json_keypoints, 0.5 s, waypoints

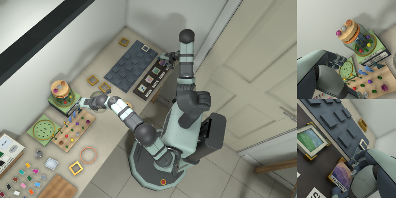R 242 -537 20, -1 0 -100, 95 -31 -1, 36, tips 13 6 94, 13 72 95, 5 37 61, -8 34 54. L 561 37 267, 0 0 -100, -100 0 0, 81, tips 13 10 103, 18 -89 104, 3 -89 105, -11 -90 102. Base. Camera 278 449 1526, -1 -41 -91, -95 -28 14
{"right": {"points": [242.8, -537.7, 140.0, 215.5, -528.7, 20.2, 268.3, -546.1, 19.8], "thumb": [12.6, 6.3, 93.9], "index": [12.9, 72.4, 95.0], "middle": [5.2, 36.6, 60.6], "ring": [-8.0, 33.9, 54.0]}, "left": {"points": [561.3, 36.3, 386.7, 510.8, 36.6, 266.8, 611.4, 36.5, 266.6], "thumb": [12.6, 10.3, 103.3], "index": [17.8, -89.0, 104.3], "middle": [3.4, -89.5, 105.3], "ring": [-10.6, -90.1, 102.1]}, "base": [0.0, 0.0, 0.000]}

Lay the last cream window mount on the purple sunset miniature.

{"right": {"points": [263.9, -548.6, 161.7, 236.6, -539.6, 41.9, 289.3, -557.0, 41.5], "thumb": [12.1, 6.6, 94.0], "index": [13.2, 72.4, 94.6], "middle": [5.2, 36.6, 61.9], "ring": [-8.0, 34.2, 55.0]}, "left": {"points": [561.2, 36.4, 386.8, 510.6, 36.7, 266.9, 611.2, 36.7, 266.7]}}
